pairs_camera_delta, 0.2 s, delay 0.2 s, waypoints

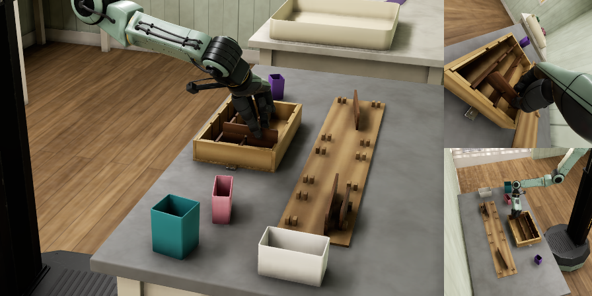R 89 -43 1676, 31 88 35, 27 -44 86, 1, tips 20 47 149, 31 67 150, 8 67 150, -14 51 67. Base. Camera 748, 2 -91 -42

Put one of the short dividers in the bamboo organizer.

position x=+0 y=+3 z=+1 rotation rx=-0.1 ry=+0.1 rz=+0.0 grip=-1 thumb thumb_x=+2 thumb_y=+18 thumb_z=-7 index index_x=-2 index_y=-8 index_z=-3 middle middle_x=-1 middle_y=-9 middle_z=-4 ring ring_x=+0 ring_y=+0 ring_z=+0 | base forward=-1 left=+0 turn_left=+0.0
